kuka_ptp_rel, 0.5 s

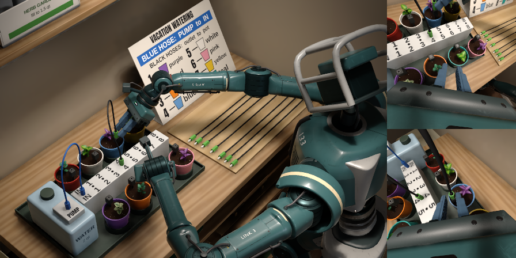R joints 80 0 -68 39 -98 52 -23, 701 68 135, 44 57 -70, 81 -59 2, 22. L joints 90 66 -86 110 -81 55 -11, 500 204 167, 37 -51 -77, -80 -59 1, 22. Torso joints 373. Base. Camera -139 1213 1488, 33 -64 -69, -89 -46 1

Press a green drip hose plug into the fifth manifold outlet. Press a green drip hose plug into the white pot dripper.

R: PTP_REL {A1 5.90, A2 10.69, A3 -1.75, A4 15.30, A5 2.60, A6 18.34, A7 4.95}
L: PTP_REL {A1 4.16, A2 -8.02, A3 -0.74, A4 -3.52, A5 0.53, A6 12.03, A7 1.67}
